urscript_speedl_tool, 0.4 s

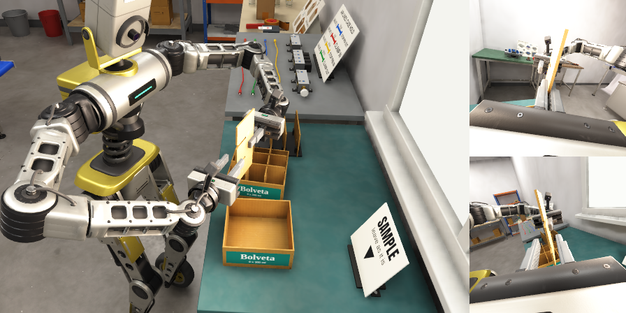R -2 575 729, 44 0 90, 90 0 -44, 32. L 40 575 814, -44 0 -90, -90 0 44, 3. Base. Camera 875, 0 61 79, 100 -1 0

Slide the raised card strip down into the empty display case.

speedl(in_tool([0.000, 0.002, 0.089, 0.00, 0.00, 0.00]), a=5) # right
rq_move(181) # right
speedl(in_tool([0.000, 0.000, 0.000, 0.00, 0.00, 0.00]), a=5) # left
rq_move(255) # left
set_base([0.000, 0.000, 0.000])
